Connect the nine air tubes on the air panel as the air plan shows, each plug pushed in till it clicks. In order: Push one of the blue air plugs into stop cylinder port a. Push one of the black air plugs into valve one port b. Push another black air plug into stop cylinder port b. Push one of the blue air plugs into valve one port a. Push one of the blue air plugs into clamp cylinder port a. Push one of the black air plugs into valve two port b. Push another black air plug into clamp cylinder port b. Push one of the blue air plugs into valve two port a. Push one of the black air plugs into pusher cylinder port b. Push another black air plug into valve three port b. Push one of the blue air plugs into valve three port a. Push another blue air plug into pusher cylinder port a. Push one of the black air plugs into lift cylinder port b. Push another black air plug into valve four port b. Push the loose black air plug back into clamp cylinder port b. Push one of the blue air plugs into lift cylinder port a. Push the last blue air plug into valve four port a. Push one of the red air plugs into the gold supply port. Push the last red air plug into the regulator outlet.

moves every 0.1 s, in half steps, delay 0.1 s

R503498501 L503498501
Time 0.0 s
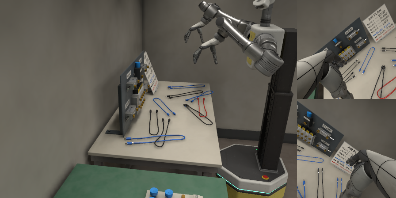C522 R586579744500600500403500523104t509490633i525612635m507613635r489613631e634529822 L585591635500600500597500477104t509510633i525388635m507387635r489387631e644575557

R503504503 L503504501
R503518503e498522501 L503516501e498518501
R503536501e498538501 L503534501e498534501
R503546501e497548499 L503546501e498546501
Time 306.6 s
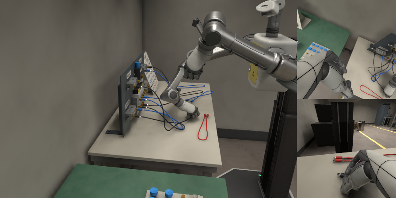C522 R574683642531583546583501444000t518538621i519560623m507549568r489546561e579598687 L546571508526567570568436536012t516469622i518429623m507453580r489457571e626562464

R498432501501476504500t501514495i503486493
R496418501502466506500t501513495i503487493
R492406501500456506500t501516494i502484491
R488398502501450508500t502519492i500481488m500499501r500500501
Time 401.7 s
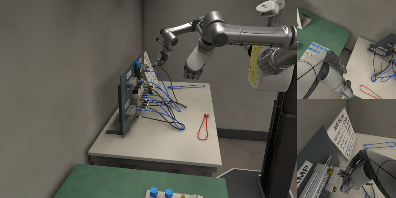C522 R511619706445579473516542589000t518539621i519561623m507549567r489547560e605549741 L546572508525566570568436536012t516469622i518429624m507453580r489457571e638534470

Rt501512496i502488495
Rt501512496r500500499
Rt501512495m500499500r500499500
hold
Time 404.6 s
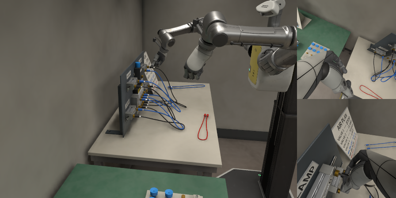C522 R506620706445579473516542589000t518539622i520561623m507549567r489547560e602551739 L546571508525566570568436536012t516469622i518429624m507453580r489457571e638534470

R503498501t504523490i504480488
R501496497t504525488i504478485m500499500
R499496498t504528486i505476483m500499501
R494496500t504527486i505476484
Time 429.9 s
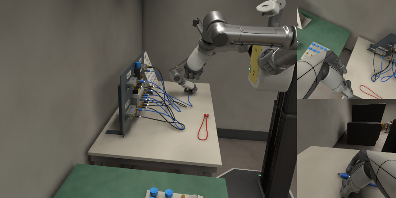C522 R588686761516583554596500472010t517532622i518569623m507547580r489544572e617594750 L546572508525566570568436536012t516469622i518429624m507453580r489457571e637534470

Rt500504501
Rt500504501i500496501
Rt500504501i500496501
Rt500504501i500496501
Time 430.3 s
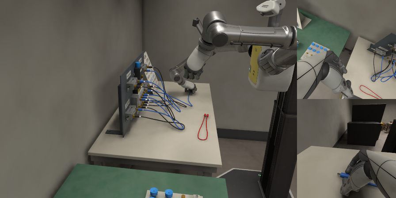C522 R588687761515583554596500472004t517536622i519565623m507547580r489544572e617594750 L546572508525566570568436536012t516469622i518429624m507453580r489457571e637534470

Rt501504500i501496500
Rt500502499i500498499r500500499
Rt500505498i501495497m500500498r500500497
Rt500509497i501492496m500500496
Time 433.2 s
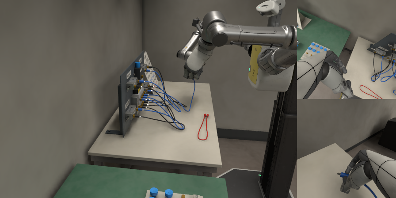C522 R573640712459583538585519549000t518539621i519561623m507549567r489547560e606555744 L546572508525566570568436536012t516469622i518429624m507453580r489457571e637534470

R439490414492464507500t502522490i504479488
R436496418492464507500t501518493i503483491
R432500419492464507500t502520491i504481489
R429504422492464507500t502523489i503478486
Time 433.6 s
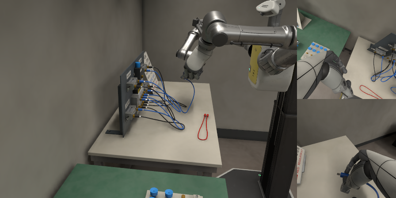C522 R558640694448583521569526568000t518539622i520562623m507549567r489547560e596555733 L546571508525567570568436536012t516469622i518429624m507453580r489457571e637534470

R424508426491464505500t503526487i503476484
R420512432490464506500t503527486i505475483
R416516438490464506500t503527486
R414520443490464506500t503527486
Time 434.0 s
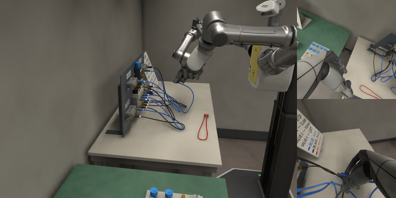C522 R542642680443582505552531580000t518539622i520561623m507549567r489547560e589557724 L546571508525567570568436536012t516469622i518429624m507453580r489457571e637534470

R408524452490462506500t503527486
R406526461489464504500t503527487
R407526471491466504500t503527487i505475484
R416526481491470504500t503527487
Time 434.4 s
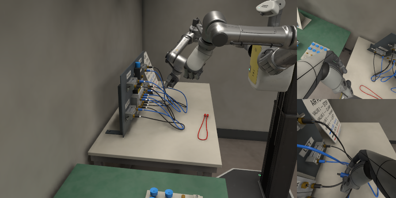C522 R523648670443581485529538588000t518539622i520561623m507549567r489547560e585562718 L546571508525567570568436536012t516469622i518429624m507453580r489457571e638534470

R425522490493478503500t503527486
R437520498494484502500t503528486i505474483
R450516504497490503500t503528486
R462512506497494503500t503528486
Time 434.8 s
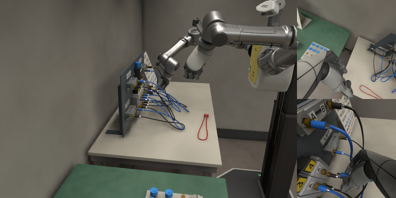C522 R508652667445580474518541589000t518539622i520561623m507549567r489547560e583567714 L546571508525567570568436536012t516469622i518429624m507453580r489457571e638534470

R472508506497496503500t503528486
R481506507t503526488i505476485
R491502505t502521491i503481489m500500499
R497500503t501515494i502486493r500501499
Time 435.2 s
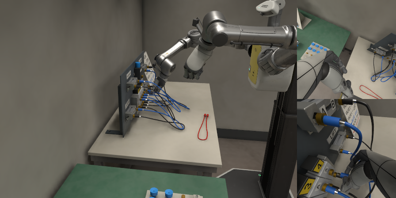C522 R504654668445579473516542589000t518539622i519561623m507549567r489547560e582569714 L546571508525566570568436536012t516469622i518429624m507453580r489457571e638534470

Rt501513495i502488494
Rt501513495r499500500
Rt501513495m500500501r500499501
R503498501t501514495
Rt501514495
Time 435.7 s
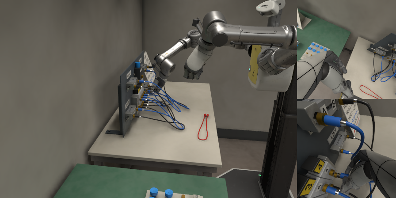C522 R504654668444579473516542589001t518538622i519561623m507549567r489547560e582569713 L546571508525566570568436536012t516469622i518429624m507453580r489457571e638534470

Rt501514495
Rt501514495
Rt501514495
Rt501514495
Rt501514494i502487493
Rt501514494
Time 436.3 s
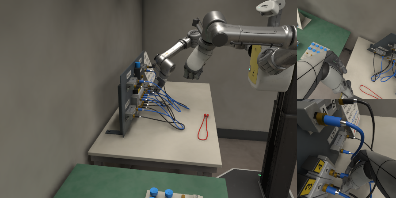C522 R504654668444579473516542589001t518538622i519561623m507549567r489547560e582569713 L546571508525566570568436536012t516469622i518429624m507453580r489457571e638534470

R501498502t501514494
R496500501t501514495
R493500503t501514495
R489500504t501514495
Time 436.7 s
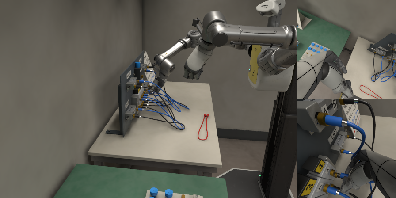C522 R502654668445579473516542589001t518538622i519561623m507549567r489547560e582570713 L546571508525566570568436536012t516469622i518429624m507453580r489457571e638534470

R487500505t502514495
R489500504t502514495
R493498503t502514494
R496498501t502514494
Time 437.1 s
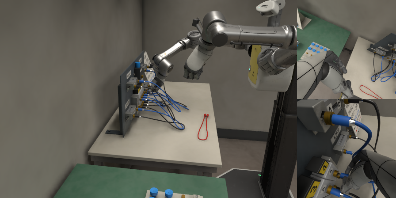C522 R500654669445579473516542589001t518538622i519561623m507549567r489547560e581571712 L546571508525566570568436536012t516469622i518429624m507453580r489457571e638534470

R496498501t502516494i503485493
Rt502518493i504483491
Rt502521491i504480489
Rt503524489i505478486
Rt503527486i506475483
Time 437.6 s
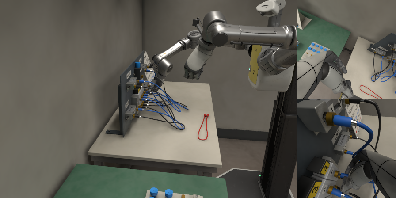C522 R499654669444578473516542589000t518539622i519561623m507549567r489547560e581571711 L546571508525566570568436536012t516469622i518429624m507453580r489457571e637534470

Rt503529485i506474482
R498500501t503529485
R494500500t504529485
R490498502t504529486
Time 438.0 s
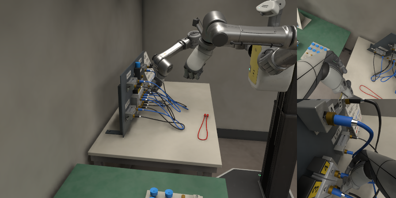C522 R499654669444578473516542589000t518539622i519561623m507549567r489547560e581571711 L546571508525566570568436536012t516469622i518429624m507453580r489457571e637534470

R486498503t503529486
R485496506t503529486
R483496506t503529485
R482498505t503529485
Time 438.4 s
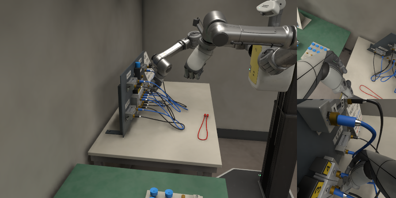C522 R498654669445579473516542589000t518539622i519561623m507549567r489547560e581571710 L547571508525567570568436536012t516469622i518429624m507453580r489457571e637534470

R487498505t503529485
R489496504500498500500t503529486
Rt503529486
Rt503529486
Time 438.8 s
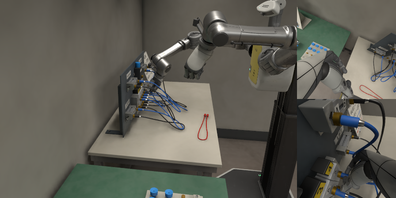C522 R497654669445579472516542589000t518539622i519561623m507549567r489547560e581572710 L547571508525566570568436536012t516469622i518429624m507453580r489457571e637534470

Rt503528486
R493498505t503525488i505477485m500499502r500500501
R501498502t501511495i502490494m499499506r500498505
R503498501t499496499i499505499m499497509r500497510
R503498501t499492500i499509500m500499507
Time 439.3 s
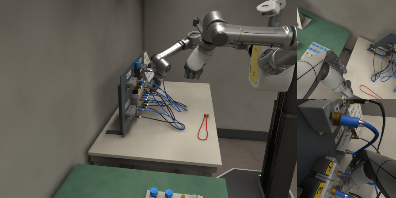C522 R497654669445579472515542589000t518538622i519563623m507547573r489544565e581571710 L546571508525566570568436536012t516469622i518429624m507453580r489457571e637534470

R505496502t499491501i499510501m500500504r500499506
R513492499t499493501i499509502m500500502r500500503
R520486497t500497500m500500502
R529478493t500499500m500500504
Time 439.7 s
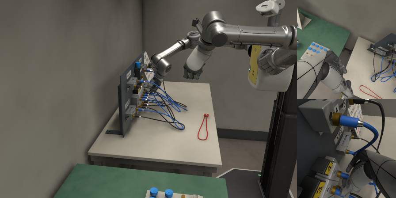C522 R498653668445579472515542589013t516530622i518573624m507547577r489543571e581570711 L546571508525566570568436536012t516469622i518429624m507453580r489457571e638534470

R541470490t500501500
R553460488i500499500
R566452483i500498500
R576442481i500497499
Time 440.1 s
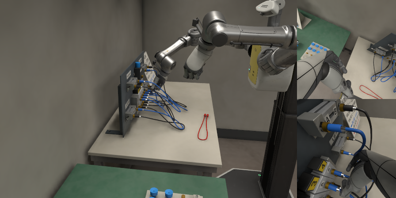C522 R507647666444578472515543589014t516530622i518574624m507547580r489543571e584563716 L546571508525566570568436536012t516469622i518429624m507453580r489457571e638534470

R586440478
R589436476
R591436475i500499500
R591434475
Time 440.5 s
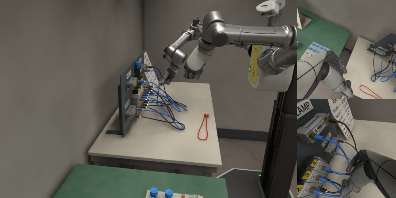C522 R525634661444578472515542589012t516531622i518572623m507547580r489543571e587553720 L546571508525566570568436536012t516469622i518429624m507453580r489457571e638534470

R589436476
R588438479
R580444480
R568450482
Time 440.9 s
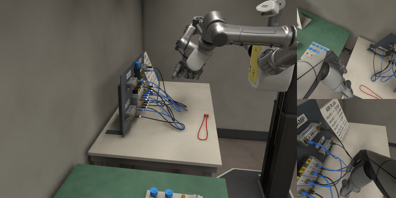C522 R543621656444578472515542589012t516531622i518571624m507547580r489543571e590544722 L546571508525566570568436536012t516469622i518429624m507453580r489457571e637534470

R553462486
R535476491
R520488497
hold
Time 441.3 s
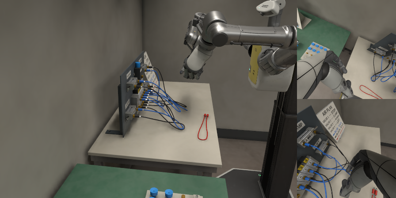C522 R552615653445579472515542589012t516531622i518571624m507547580r489543571e591541721 L546571508525566570568436536012t516469622i518429624m507453580r489457571e637534470

R504496500
hold
hold
hold
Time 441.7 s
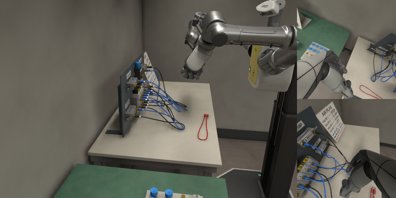C522 R552614653445579472515542589012t516531622i518571624m507547580r489543571e591541721 L546571508525566570568436536012t516469622i518429624m507453580r489457571e637534470

R507498512498498501500 L508500514501502502500
R511494528498496501500 L511502528500504504500
R519488549496490501500 L517506549496506506500
R525482565496486500500 L522512569497510508500
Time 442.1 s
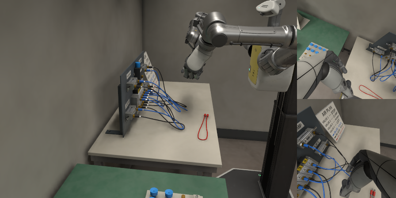C522 R554613658446578469512544589012t516531622i518571624m507547580r489543571e596540728 L548573513526568569570438535012t516469622i518429624m507453580r489457571e639533470

R532474582494480500500e591484591 L527522586496512512500
R533468592494478500500 L528530594497514514500
R535460596494478500500 L531540597497514514500
R535454596493478498500 L529546598497514514500
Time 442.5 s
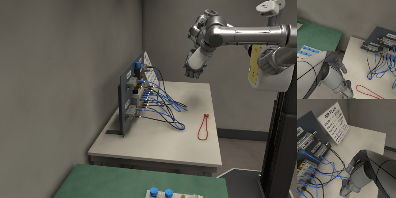C522 R561607676451576458499547588012t516531622i518571624m507547580r489543571e619537748 L553579532526572564578445529012t516469622i518429624m507453580r489457571e640532471

R533450592493476498500 L528552594497514514500
R533448590493476498500 L526556591497516514500t500501500i500499500
R533446590493476498500 L528558588499516513500
R531446591494476500500 L528560588499514515500i500499500
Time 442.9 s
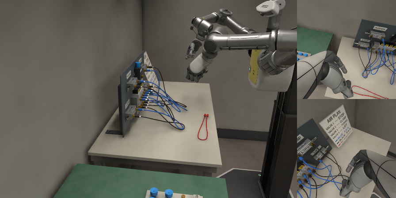C522 R568596694460575447484552584012t516531622i518571624m507547580r489543571e650538762 L558591551526576560586454521012t516470622i518429624m507453580r489457571e634537470

R530444589494476500500 L527564586499514515500t500501500i500499500
R532444588493476498500 L524566585499514515500t500502500i500499500
R531444587493476498500 L523566581499514515500t500503500i500498500
R529444587493476498500 L525568581499516515500t500501500
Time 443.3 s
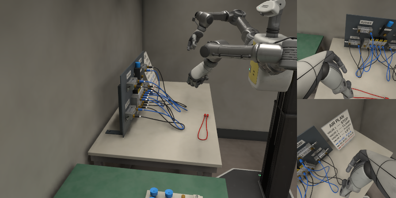C522 R574584713471572437471556578012t516531622i518571624m507547580r489543571e674539764 L563606569523579557592464512015t516471622i518427624m507453580r489457571e620550469

R529444587495476498500 L524570579499516515500t499503500i499497500
R531446587494476496500 L523574577499514515500t500501500i500499500
R532450588494476496500 L524576574499514515500t499504500i499496500e418586532
R532454588494476496500 L524576572501514515500t500501500i500499500
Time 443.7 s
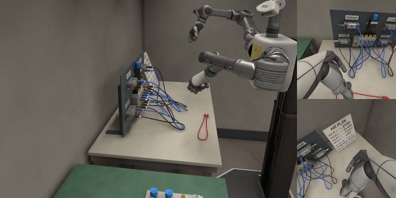C522 R581573731484570430460560569012t516531622i518571624m507547580r489543571e685540763 L567621585521581554597474501018t516474622i517425624m507453580r489457571e602568474

R532466588495478498500 L523578570501514515500t499504500i499496500
R530480583495478498500 L521582567501514515500t500501500i500499500
R528496573497482497500 L523586564501514515500t499505500i499496500
R522508558499486496500 L520588559501514515500t500501500i500499500
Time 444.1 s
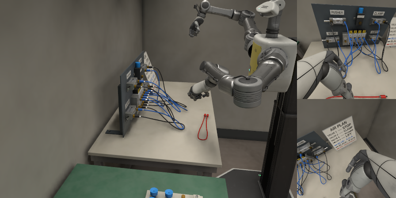C522 R587568749496567426451564560012t516531622i518571624m507547580r489543571e687540763 L572639600519582553598484490023t515477622i517422624m507453580r489457571e590589484

R514514537499490498500 L519590555501514515500t499504500i499496500
R510514520 L517592549501514515500t500501500i500499500
R507510506 L516594541503512514500t499504501i500496501
L512590532503512514500t500501500i500500499
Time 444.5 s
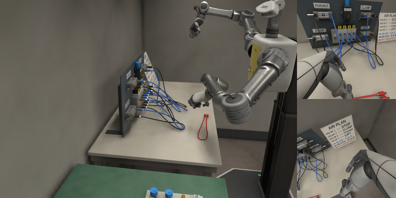C522 R589571755500566425449565557012t516531622i518571624m507547580r489543571e687541763 L575658612516583553598494480028t515480622i516418624m507453580r489457571e589609492

L511580522502510510500t499504502i500496502
L507566512501506508500
L504548505502504506500t499504503i500496503
L503530501i500498502
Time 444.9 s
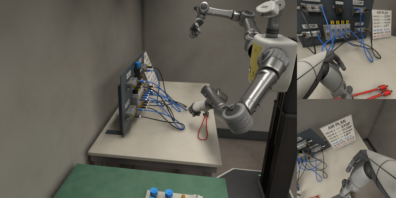C522 R589572755500566425449564557012t516531622i518571624m507547580r489543571e687541763 L576672616515583554597500474033t514483625i516414626m507453580r489457571e593620495

L502514499
hold
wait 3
L500498496
R502496495 L500498494
